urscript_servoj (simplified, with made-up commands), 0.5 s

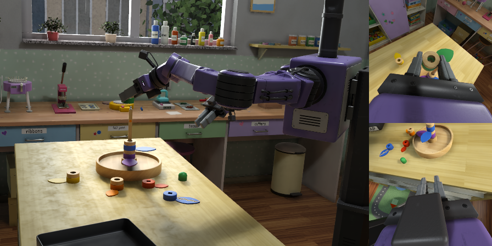R joints 79 49 85 116 -93 -31 6, 489 11 141, 29 76 -58, 93 -36 0, 20. L joints 104 78 79 118 -115 -58 -109, 611 328 273, 85 -2 -53, -2 -100 0, 41. Torso joints 789. Camera -254 1569 543, 45 -86 -23, -88 -47 6
right: servoj([1.3875, 0.8488, 1.4862, 2.0218, -1.6210, -0.5417, 0.1101])
right: rq_move(201)
left: servoj([1.8164, 1.3564, 1.3829, 2.0560, -2.0042, -1.0076, -1.9031])
left: rq_move(145)
set_torso([0.789])

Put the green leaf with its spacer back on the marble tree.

right: servoj([1.3879, 0.8500, 1.4866, 2.0221, -1.6172, -0.5414, 0.1067])
left: servoj([1.7441, 1.2187, 1.3980, 2.0063, -2.0252, -1.0683, -1.7931])
left: rq_move(156)
